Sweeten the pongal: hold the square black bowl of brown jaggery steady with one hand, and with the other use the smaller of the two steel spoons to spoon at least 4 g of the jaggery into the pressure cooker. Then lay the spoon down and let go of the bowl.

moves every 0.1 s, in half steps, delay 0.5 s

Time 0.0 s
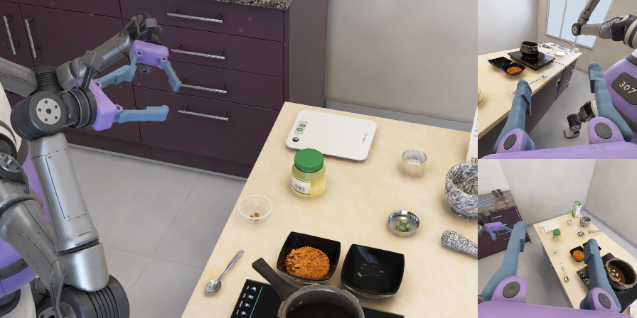C540 R452696529570529566561525425100e431743447 L441755622518507402412457481100e361789669

hold
R500504500 L500504500
R500516500e500516500 L500514500e500516500
R500530500e498528498 L500530500e500532500
R500540500e500542500 L500542500e500542500
R500550500e505554507 L500550500e496544499
R500550500e505554507 L500550500e496544499
R502542500e502542502 L500542500e500540500
R500540500e502542500 L500542500e500540500
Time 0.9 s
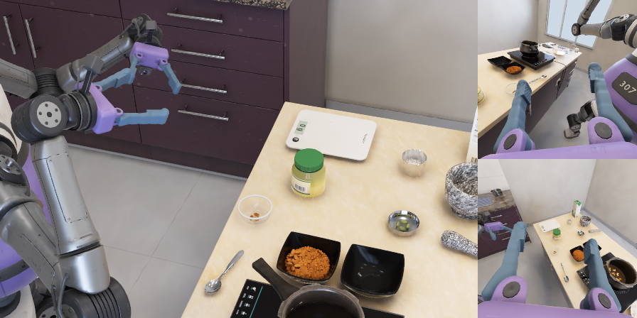C540 R452699529570529566561525425100e431747447 L441759622518507402412457481100e361793669

R500540500e500540500 L500540500e500540500
R500538500e498536498 L500538500e502540500
R500540500e498538498 L500538500e502540500
R500540500e498540498 L500540500e500540500
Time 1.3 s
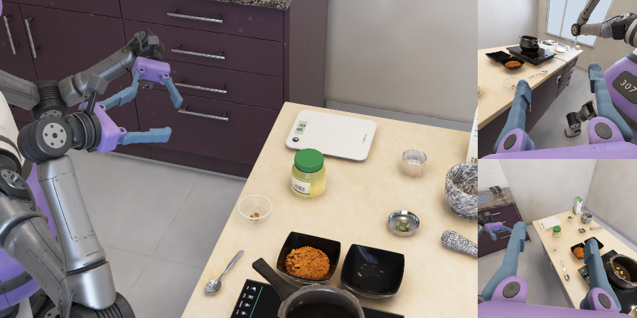C540 R452710529570529566561525425100e432758448 L441769622518507402412457481100e360802668

R500538500e498538498 L500538500e500538500
R500532500e495528495 L500532500e502536500
R500520500e492514490 L500518500e506528501
hold
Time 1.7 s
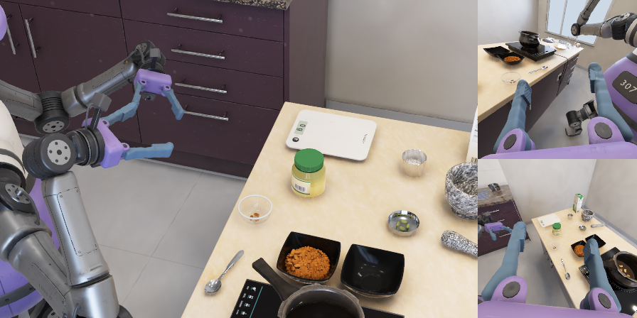C540 R452719529570529566561525425100e432767448 L441778622518507402412457481100e361811668

hold
hold
hold
hold
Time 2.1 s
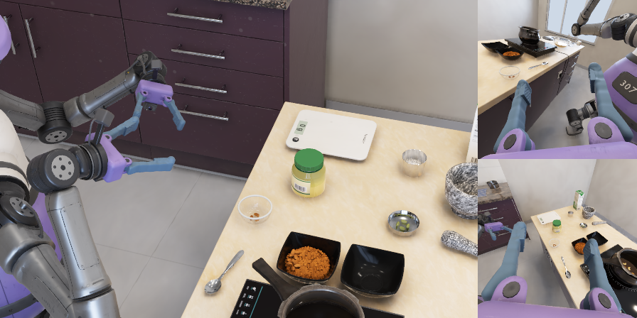C540 R452726529570529566561525425100e431773447 L441785622518507402412457481100e361819669

R506510501496500499460 L501502504501498504460
R513522505492500500460 L504502511502498509460
R526542510484500500460 L507504522505496513460
R538560515478500499460 L511506531508494520460
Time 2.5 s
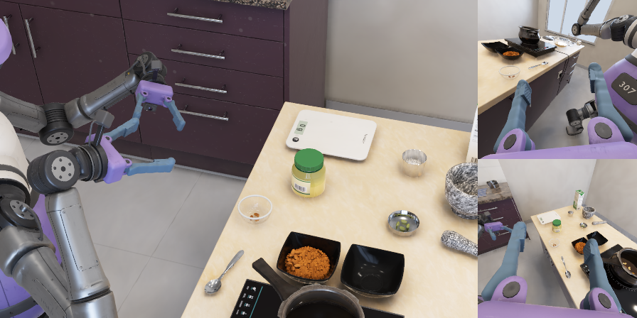C540 R452725529570529566561525425100e431773446 L441785622518507402412457481100e361819669

R547572519473502500475 L514506538510490527462
R551578518469502499500 L515506542512490529500
R547578517466500498500 L515506544511490531500
R547576517465500500500 L515506544509488531500
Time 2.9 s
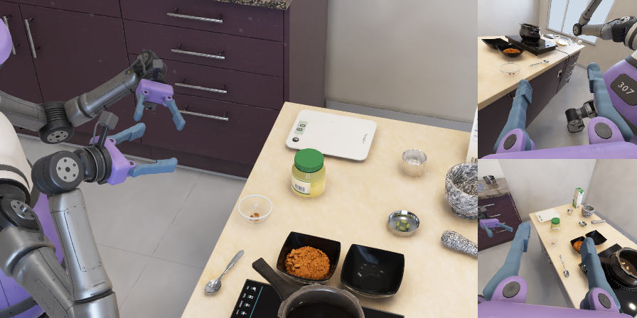C540 R455731530570533564561519423062e431775447 L442785624519510402415452479076e361817671

R545572516463500500500e500464490 L514508546510486529500
R544568514463498500500 L516508547510484529500
R544566514465498502500 L517508545510484529500
R542566514465498502500 L517506545510484529500
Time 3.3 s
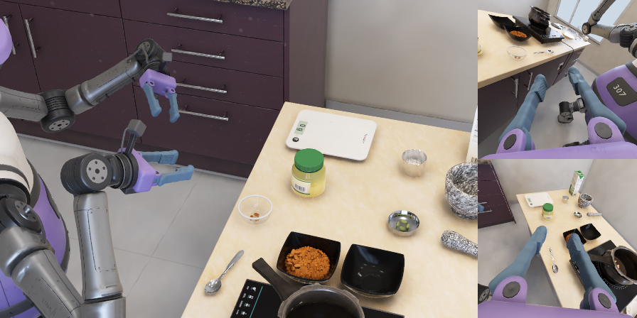C540 R466747534570547554561501421037e429776446 L445787633522522405429437469038e362811677

R540564513465498502500 L516506547510482529500
R536560512464498504500 L515506544508482526500
R536560512464496504500 L515506544508480526500
R538560513464496504500 L516506547508478526500
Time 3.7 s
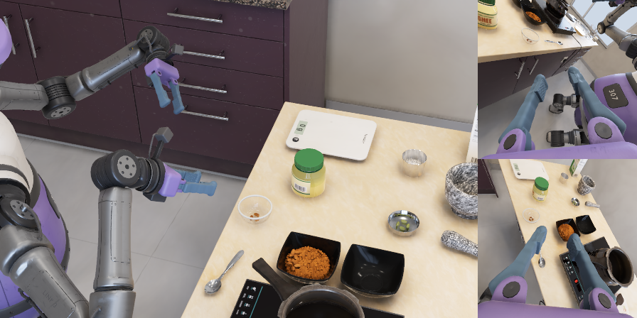C540 R476763538569560540562480424037e433773449 L449788643526535410449426457038e363804683

R536558512464496504500 L516506547507478524500
R536556512466496505500 L514508546507478524500
R534556512466496507500 L515508544507476524500
R534556512466494507500e524490538 L517504545507474522500
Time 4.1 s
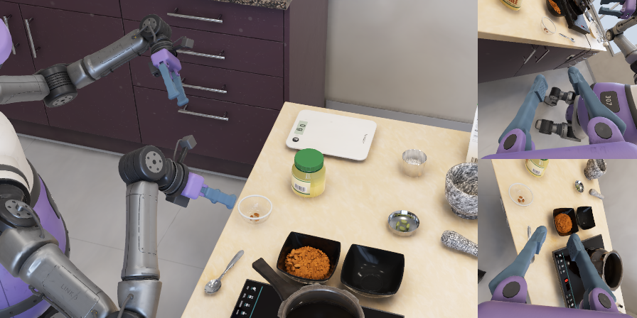C540 R484777541566571523564462434037e442779459 L452790654530546417473420446038e364798687

R534554512466494507500e524472530 L516506547507474522500
R535552510465494509500e525470534 L514506546505474522500
R530548511470494507500e523476536 L514506546506474520500
R525540508474496506500e518482531 L515506544506474518500
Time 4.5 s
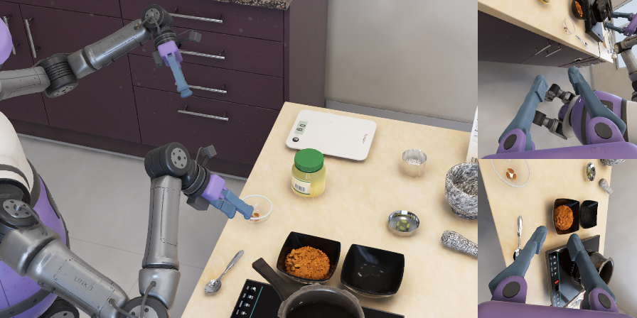C540 R492790543563578505568448448037e448782469 L455791664534557425498421439038e365792690

R518528504481498504500e513486523 L514504540505476515500
R512518503489498502500e508488512 L511504533505480513500
R506508501496498501500 L507504522504486511500
L505500513503490507500
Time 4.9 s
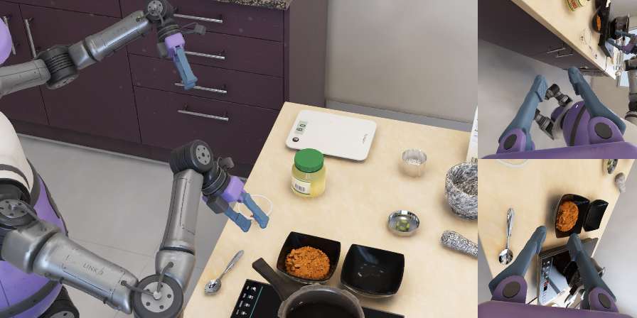C540 R500801546558580487573441466037e453776477 L459792674538566435523425438038e366786691

hold
hold
hold
R507510497
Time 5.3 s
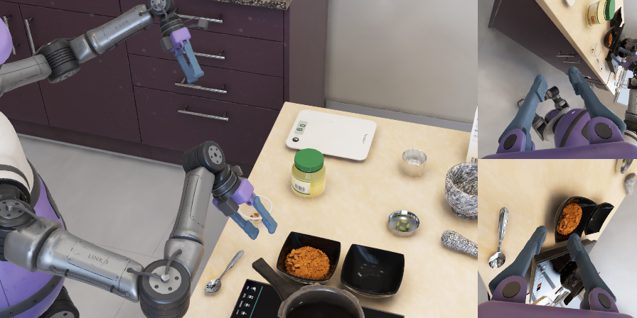C540 R503806547557580480575440473037e455774480 L461793681540572443540430440038e368782692

R515522495
R525538489
R532548487
R534550487500498500500
